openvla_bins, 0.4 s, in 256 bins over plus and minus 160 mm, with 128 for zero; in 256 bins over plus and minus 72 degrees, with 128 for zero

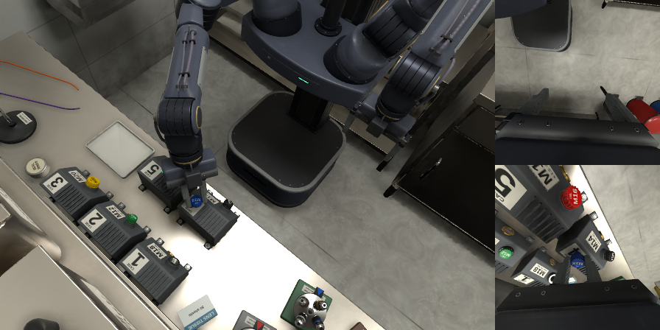R -120 78 795, 4 76 65, 94 -26 24, 27. L 293 -57 837, -8 49 87, 76 59 -26, 110. Camera 840, 8 -49 -87

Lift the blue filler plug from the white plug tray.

128 130 130 128 128 128 0 128 128 128 128 128 128 255
